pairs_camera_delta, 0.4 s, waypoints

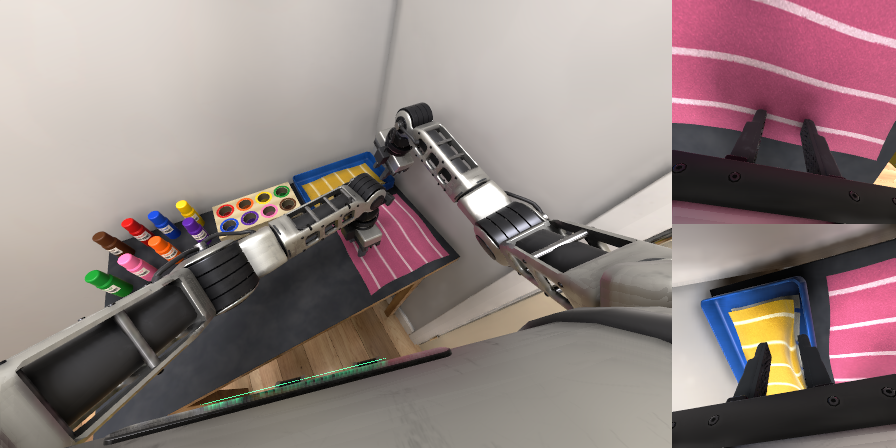R 135 -162 676, -15 28 95, 41 89 -20, 31. L 58 59 611, 0 57 82, 43 74 -52, 40. Base. Head -12 55. Camera 1312, 0 -57 -82

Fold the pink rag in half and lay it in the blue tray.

L: position x=+0 y=+4 z=+6 | base forward=+0 left=+0 turn_left=+0.0 | head pan=-0.1 tilt=+0.0
